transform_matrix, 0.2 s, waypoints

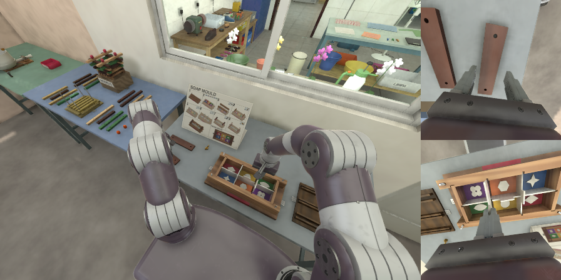R 414 -3 153, 0 0 -100, -1 100 0, 3. L 363 537 42, 0 -1 -100, -98 20 0, 62. Base. Camera 9 41 836, 55 29 -78, 47 -88 0
right matrix: -1.000 -0.011 -0.001 0.414 -0.011 1.000 -0.004 -0.003 0.001 -0.004 -1.000 0.153; gripper: 0.003
left matrix: -0.198 -0.980 0.001 0.363 -0.980 0.198 -0.009 0.537 0.008 -0.003 -1.000 0.042; gripper: 0.062
base: 0.000 0.000 0.000

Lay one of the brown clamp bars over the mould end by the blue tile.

right matrix: -1.000 -0.007 -0.001 0.412 -0.007 1.000 0.002 0.000 0.001 0.002 -1.000 0.145; gripper: 0.000
left matrix: -0.196 -0.981 0.004 0.363 -0.981 0.196 0.001 0.541 -0.001 -0.004 -1.000 0.034
